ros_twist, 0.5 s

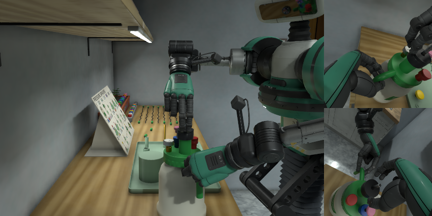R 428 119 276, 0 -1 -100, 23 97 -1, 50, tips 15 14 124, 23 80 126, 7 79 125, -10 40 66, -21 39 59. L 410 195 180, -9 -81 -58, -99 -1 17, 10, tips 15 -35 124, 24 -60 126, 6 -60 125, -10 -43 56, -22 -42 51. Base. Camera 622 859 474, -17 -96 -20, -98 17 1

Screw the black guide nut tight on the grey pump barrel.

right_twist: {linear: {x: 0.000, y: 0.000, z: -0.009}, angular: {x: 0.02, y: 0.00, z: 1.75}}
right_gripper: {position: 0.050}
right_thumb: {thumb_x: 0.000, thumb_y: 0.000, thumb_z: 0.000}
right_index: {index_x: 0.000, index_y: 0.000, index_z: 0.000}
right_middle: {middle_x: 0.000, middle_y: 0.000, middle_z: 0.000}
right_ring: {ring_x: 0.000, ring_y: 0.000, ring_z: 0.000}
right_little: {little_x: 0.000, little_y: 0.000, little_z: 0.000}
left_twist: {linear: {x: 0.000, y: 0.000, z: 0.000}, angular: {x: 0.00, y: 0.00, z: 0.00}}
left_gripper: {position: 0.000}
left_thumb: {thumb_x: 0.000, thumb_y: 0.000, thumb_z: 0.000}
left_index: {index_x: 0.000, index_y: 0.000, index_z: 0.000}
left_middle: {middle_x: 0.000, middle_y: 0.000, middle_z: 0.000}
left_ring: {ring_x: 0.000, ring_y: 0.000, ring_z: 0.000}
left_little: {little_x: 0.000, little_y: 0.000, little_z: 0.000}
cmd_vel: {linear: {x: 0.000, y: 0.000}, angular: {z: 0.000}}
